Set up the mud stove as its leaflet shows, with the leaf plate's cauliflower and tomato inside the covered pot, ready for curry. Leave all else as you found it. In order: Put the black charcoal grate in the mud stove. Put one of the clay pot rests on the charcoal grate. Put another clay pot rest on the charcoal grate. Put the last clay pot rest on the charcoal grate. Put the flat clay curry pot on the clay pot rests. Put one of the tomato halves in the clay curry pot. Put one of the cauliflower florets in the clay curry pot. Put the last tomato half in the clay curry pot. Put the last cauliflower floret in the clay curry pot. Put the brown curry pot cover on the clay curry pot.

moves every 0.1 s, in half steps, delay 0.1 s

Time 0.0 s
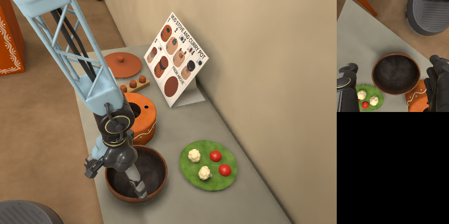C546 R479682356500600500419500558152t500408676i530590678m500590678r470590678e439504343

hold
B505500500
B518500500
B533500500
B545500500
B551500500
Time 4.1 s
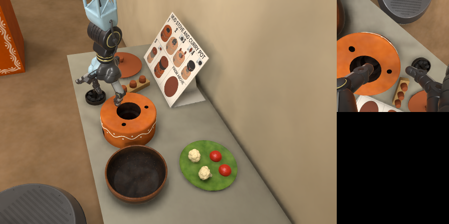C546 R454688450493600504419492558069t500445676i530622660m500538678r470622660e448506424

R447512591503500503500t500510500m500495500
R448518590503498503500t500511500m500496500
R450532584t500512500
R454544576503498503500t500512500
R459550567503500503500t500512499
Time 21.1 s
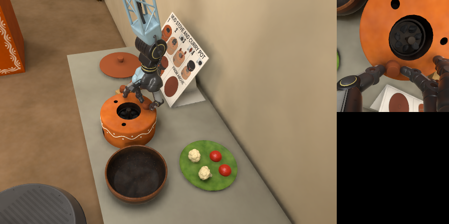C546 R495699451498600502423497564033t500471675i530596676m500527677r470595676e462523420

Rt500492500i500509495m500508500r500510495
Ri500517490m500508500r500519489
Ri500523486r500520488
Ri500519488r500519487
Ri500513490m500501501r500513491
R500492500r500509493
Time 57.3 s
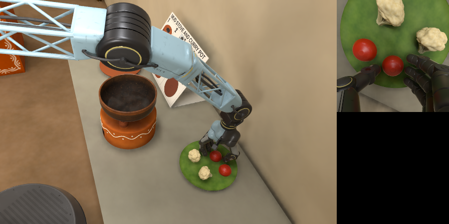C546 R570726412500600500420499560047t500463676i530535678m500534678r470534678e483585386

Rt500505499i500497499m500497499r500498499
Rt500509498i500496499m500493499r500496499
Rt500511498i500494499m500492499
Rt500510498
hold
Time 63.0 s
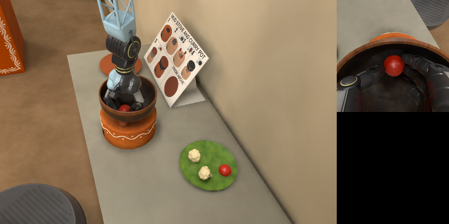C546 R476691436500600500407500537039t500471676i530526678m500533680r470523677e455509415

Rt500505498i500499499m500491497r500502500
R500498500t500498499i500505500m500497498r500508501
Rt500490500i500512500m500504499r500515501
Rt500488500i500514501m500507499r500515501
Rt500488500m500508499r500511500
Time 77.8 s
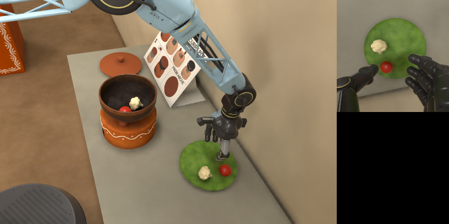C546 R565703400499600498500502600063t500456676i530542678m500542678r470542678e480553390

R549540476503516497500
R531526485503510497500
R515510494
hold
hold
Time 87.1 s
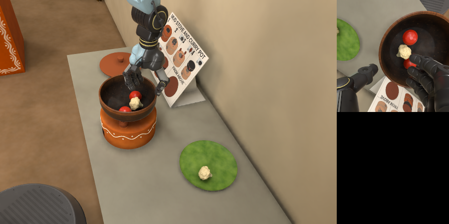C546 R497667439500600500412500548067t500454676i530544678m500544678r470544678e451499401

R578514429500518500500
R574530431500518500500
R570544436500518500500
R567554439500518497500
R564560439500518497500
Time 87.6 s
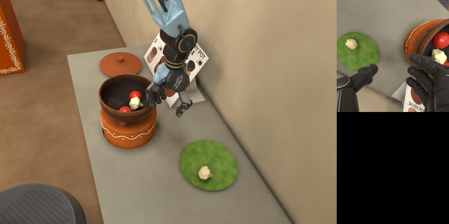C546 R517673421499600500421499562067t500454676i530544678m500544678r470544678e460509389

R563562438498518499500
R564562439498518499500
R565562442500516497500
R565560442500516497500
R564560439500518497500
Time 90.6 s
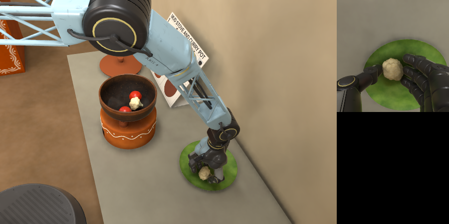C546 R555724388500600500447500585042t500467676i530530678m500532678r470530677e483565374

hold
Rt500506499m500491499
Rt500506499i500498500m500489498r500498500
Rt500506499
Rt500507499i500498500r500498500
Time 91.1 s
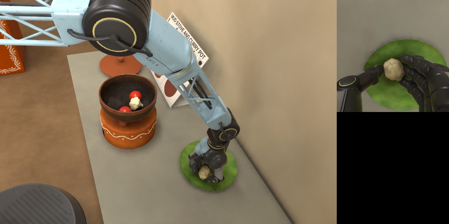C546 R555724388500600500447500585040t500470675i530526678m500533679r470526677e483565374

R500494500
R497486500
R492474504500502500500t500508498i500499499m500488497
R485460508500504500500
R472444521499508502500
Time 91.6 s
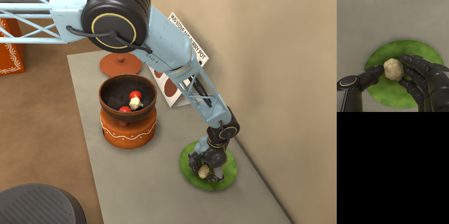C546 R554721388500600500448500585039t500470676i530524677m500533679r470524677e482562374

R456434531499512502500
R442428540499516504500e478410539
R436426542498518506500
R436424542498518506500
R436424542498518506500
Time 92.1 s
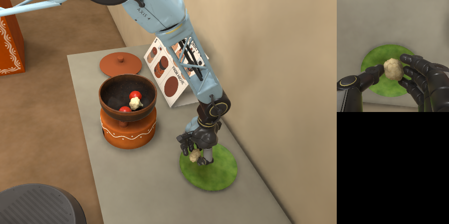C546 R540702397498600499460500592039t500470676i530523677m500533679r470524677e475536383

R434424544499518507500
R434424544499518507500
R436424542499518507500
R436424542499518507500
R434426544499518507500
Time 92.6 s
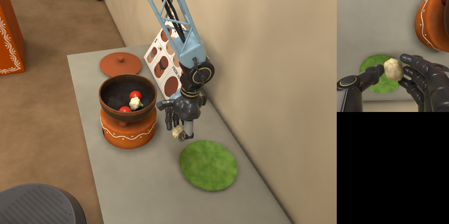C546 R523682408494600498476500597039t500470676i530523677m500533679r470524677e464514392

R434426544500518506500
R433432546500518506500
R429442547499518507500
R422462552499518507500
R418478554499518507500
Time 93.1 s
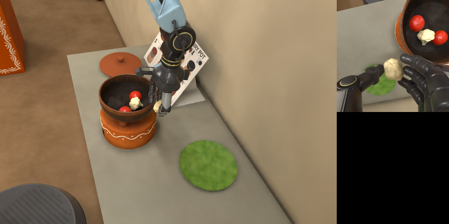C546 R506665418490600499491500600039t500470676i530523677m500533679r470524677e452500397

R414490556500518506500
R413498557500518506500
R411504559500518506500
R414508559500518506500
R418512554500516506500
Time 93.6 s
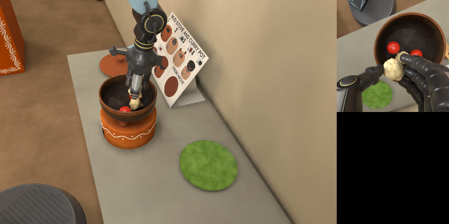C546 R483663433486599501508500600039t500470676i530523677m500532679r470524677e443493406

R427514546502514504500
R446510533502510504500
R466506521500508503500
R484504510
R495502503502500501500
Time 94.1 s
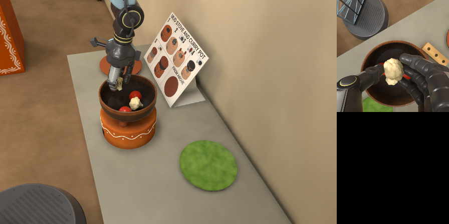C546 R466665444483599503520500598039t500470676i530523677m500532679r470524677e439492414

hold
hold
R501508498e504506508
R501522498
R504542498
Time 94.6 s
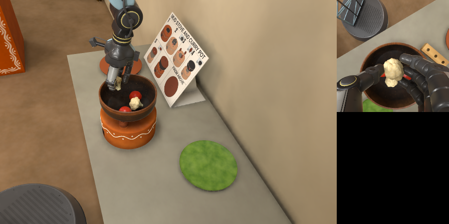C546 R466666444483598504520500598039t500470676i530523677m500532679r470524677e440492414

R503558497
R501564498
R499564502
R499554502
R500540500
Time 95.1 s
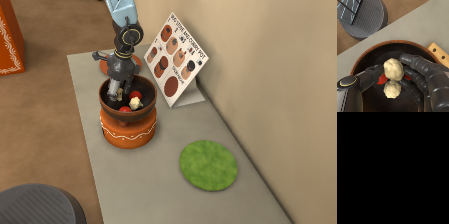C546 R466681444482598503520500598039t500470676i530523677m500532679r470524677e449503418

R500524500
R498514499
hold
hold
hold
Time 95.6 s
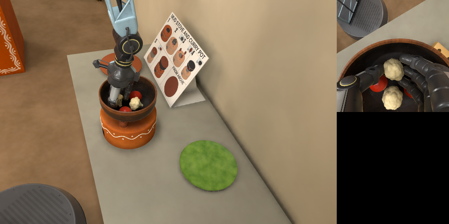C546 R466688444483598503520500598039t500470676i530523677m500532679r470524677e453509419

R500498500t500504499m500494499
Rt500499500m500499500
R500498500i500501500m500501500r500501500
Rt500499500
Rt500499500i500502500m500501500r500502500
Rt500499500i500502500m500501500r500502500
Rt500495500i500506500m500505499r500506500
Rt500491500i500511501m500507499r500511500
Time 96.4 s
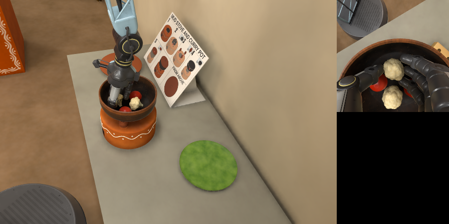C546 R466687444483598504520500598043t500468676i530525677m500535679r470525677e453508419

Rt500489500i500514501m500509499r500514501
Rt500491500i500513501r500512501
Rm500503500
Rm500499500r500504500
R500498500t500503500i500498501m500498500r500497500
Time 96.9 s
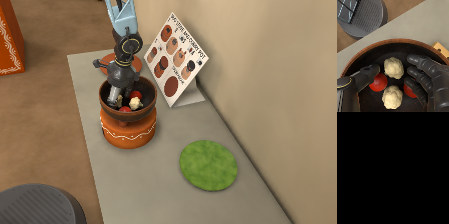C546 R466687444483598504520500598063t500457676i530540678m500544678r470540678e453508419

R500492500t500505500i500495500m500495500r500495500
R500480500m500495500
R500464500t500504500i500496500m500495500
R500450500t500501500i500499500m500499500
R500440500t500504499i500498500m500498499r500497499
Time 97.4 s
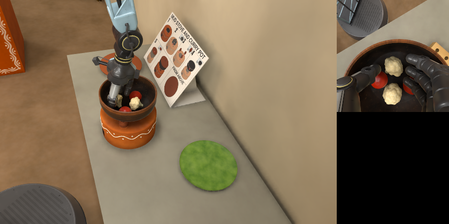C546 R466683444483598504520500598054t500461676i530537678m500539678r470537678e450505418

R499436504t500501500i500499500m500497500r500499500
R497442519
R496454539498500499500
R496468564
R492480584500500497500
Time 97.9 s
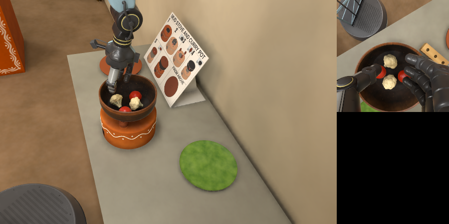C546 R466668448484599504520500598050t500462676i530535678m500536678r470536678e440494417

R490492596498500496500
R490502602498498496500
R489516603500498494500
R492530600
R491540597500500494500
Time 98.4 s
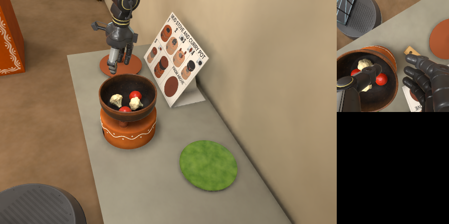C546 R463667473487599502519500598050t500462676i530535678m500535678r470536678e433496433

R491546597500498494500
R489548598500498494500
R491548594
R491546594502500494500
R490548596501498493500
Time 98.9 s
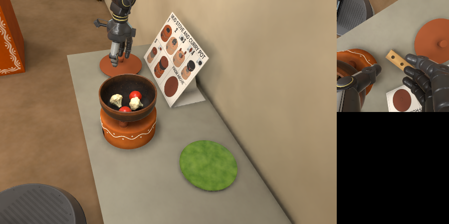C546 R461679499490600501518501598050t500462676i530535678m500535678r470536678e431510454

R490548596501498493500e469560574
R491548597e469564571
R491546597501500496500e472566565
R491546594501498493500
R490548596501498493500
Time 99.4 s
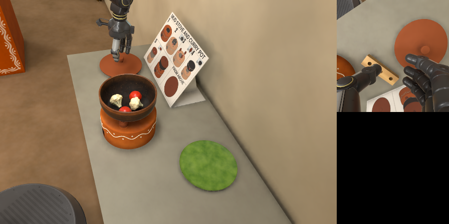C546 R458692525494600500518501598050t500462676i530535678m500535678r470536678e423527473

R490548596501498493500
R492544587
R494538576501500496500
R496526554
R496516533
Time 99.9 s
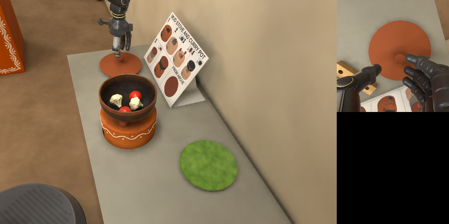C546 R456704549499600499517501599050t500462676i530535678m500535678r470536678e416546486

R501506514503500497500
R502502504
hold
R498500499
R500502500
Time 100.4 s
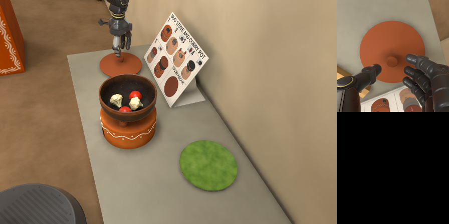C546 R455706553500600500516500599050t500462676i530535678m500535678r470536678e414550488

R500512500
R500524497
R500540497
R500548497
R500544497
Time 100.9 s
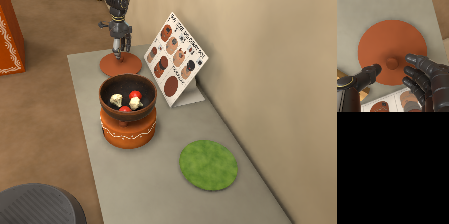C546 R455711553500600500516500599050t500462676i530535678m500535678r470536678e415554489

R500534500t500502500i500498500m500498500r500497500
R500524500t500506500i500495500m500494500r500494500
R500516500t500509500i500491500m500491500r500491500
R500506500t500511500i500489500m500489500r500489500
Rt500512500i500488500m500488500r500488500
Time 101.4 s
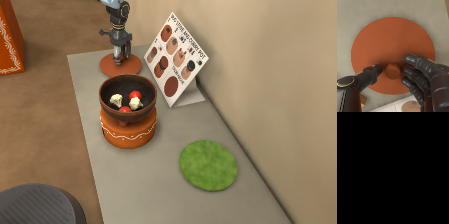C546 R455720553500600500516500599041t500466676i530531678m500531678r470531678e416561490

Rt500502500i500499500m500499500r500498500
Rt500505498i500499499m500497499r500498499
Rt500510496i500498498m500495497r500498498
Rt500513495i500495498m500492497r500495498
Rt500511496i500496499
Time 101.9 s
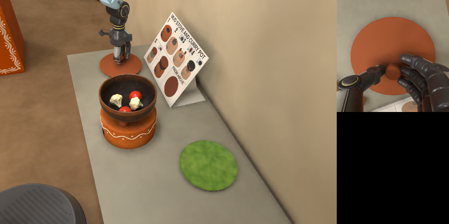C546 R455720553500600500516500599028t500474676i530523677m500525678r470522678e416562490

Rt500511496i500496499m500490497r500496499
Rt500510497m500489497
Ri500498500
Rm500488497r500498500
Rt500510497i500499500
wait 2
R500496500
Rt500510497i500499500m500486497r500499500
hold
R501496498
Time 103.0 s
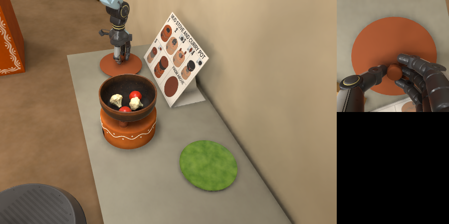C546 R455720553500600500516500599026t500477675i530517676m500526679r470515676e416562490

hold
Rt500511496i500498500m500485496r500499500
R500494500
R500488500
R500478497
R502466491
R504454480
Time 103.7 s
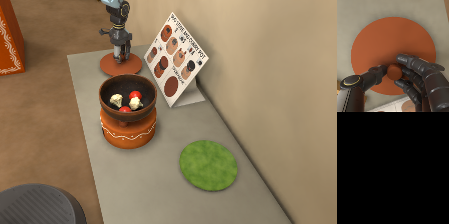C546 R455718553500600500516500599026t500477675i530515676m500527679r470514676e416560490

R506440468
R509430455
R511428444
R512428437
R513426435
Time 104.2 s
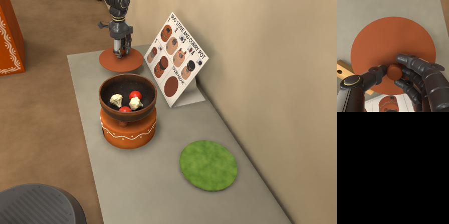C546 R457703543501600501516499599026t500477675i530515676m500527679r470514676e417542484

R513426435
R511428434
R513428432
R511426434
R514426433m500484495r500499500
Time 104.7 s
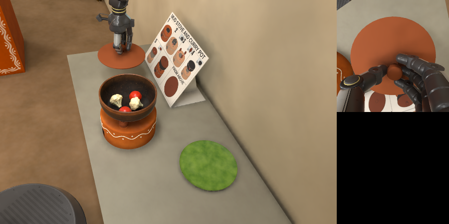C546 R461683524501600501516499599026t500477675i530515676m500527679r470514676e419517469

R513428435
R514428433
R513426435
R513428432
R513430432e486444449
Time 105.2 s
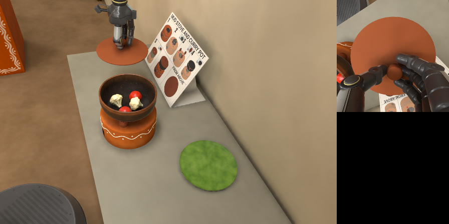C546 R464665508501600501516499599026t500477675i530515676m500527679r470513676e419502457

R514438431
R514448428
R514462421
R517476415
R517488412
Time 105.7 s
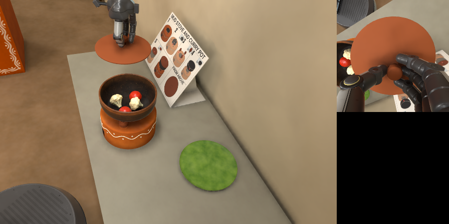C546 R468651489501600501516499599026t500477675i530515676m500527679r470513676e417489442

R518494410
R519500409
R518508408
R517518412
R515526416t500510497m500483494
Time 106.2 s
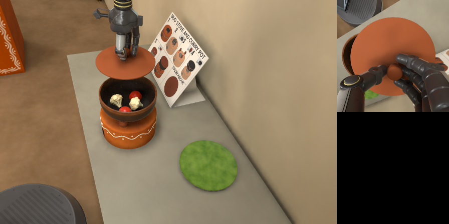C546 R473651465500600501516499599026t500477675i530515676m500527679r470513676e421484429

R513530425
R513530438
R509526455
R503516471
R502506486
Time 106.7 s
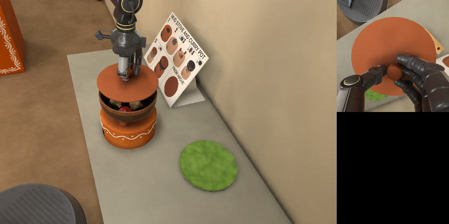C546 R477659446500600500516500599026t500477676i530515676m500526679r470513676e431487421

hold
hold
hold
hold
hold
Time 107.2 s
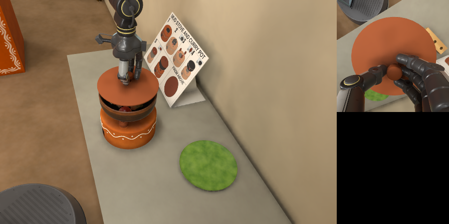C546 R477660445500600500516500599026t500477676i530515676m500526679r470513676e431487421

R498498499
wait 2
R500498500
R500506500
R498516499
R500524497
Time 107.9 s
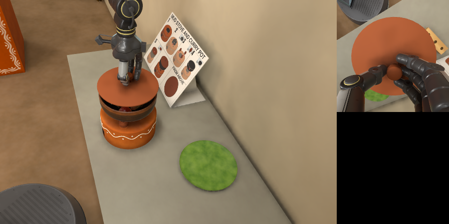C546 R477662444500600500516500599026t500477676i530515676m500526679r470513676e431488421

R500528497502500501500
R500524497
R500516497
R500508500
R498504499
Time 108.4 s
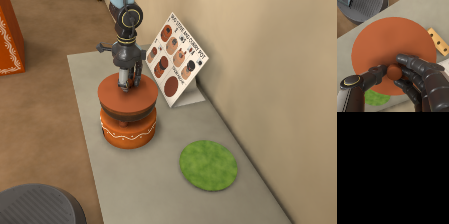C546 R477668444499600501516499599026t500477676i530515676m500526679r470513676e436492422

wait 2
R500500500t500505499m500491498
Rt500499500m500499500
Ri500501500m500501500r500501500
hold
Rt500499500i500502500m500501500r500502500
Ri500502500m500501500r500502500
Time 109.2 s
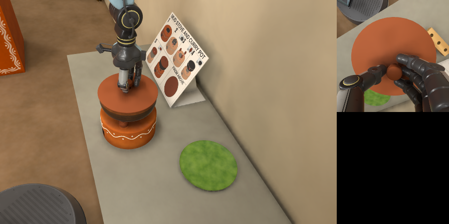C546 R477669444500600501516499599030t500475676i530516676m500528679r470515676e437493422

Rt500495499i500506500m500505499r500506500
Rt500490499i500512501m500509499r500514501
Rt500489500i500515502m500512499r500517502
Rt500488500i500516502m500511500r500518502
Ri500512501m500506500r500513501
Rm500502500
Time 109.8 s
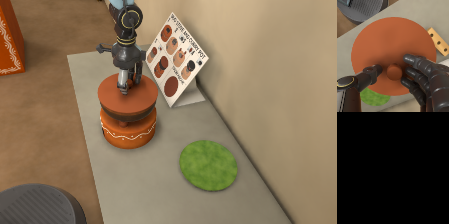C546 R477669444500600501516499599053t500463676i530532678m500540678r470533678e437493422

Ri500504500m500499500
R500498500m500498500
R500490500
R498480499
R498464499
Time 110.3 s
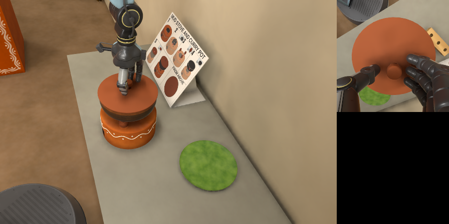C546 R477667444500600501516499599056t500460676i530538678m500539678r470538678e436491421

R497450497
R485444493
R475442487
R461442481
R452444476
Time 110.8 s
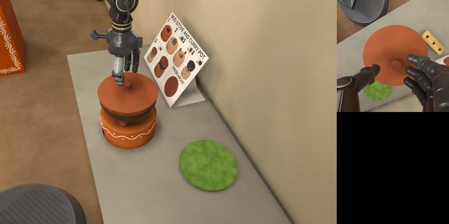C546 R473654442500600501516499599056t500460676i530538678m500539678r470538678e427483417

R451448474
R455452475
R467466483
R481480489
R491492495
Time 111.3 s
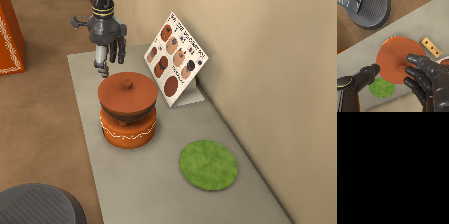C546 R462641436500600501516499599056t500460676i530538678m500539678r470538678e412471409

hold
hold
hold
hold
hold
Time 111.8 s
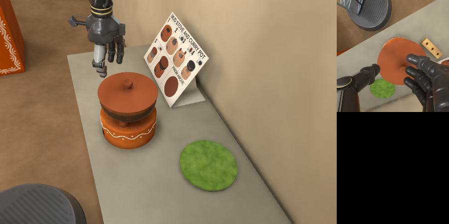C546 R461641435500600501516499599056t500460676i530538678m500539678r470538678e411471408

hold
hold
hold
hold
hold
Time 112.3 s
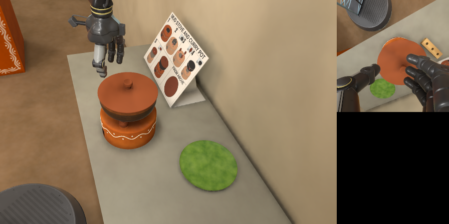C546 R461641435500600501516499599056t500460676i530538678m500539678r470538678e411471408

done
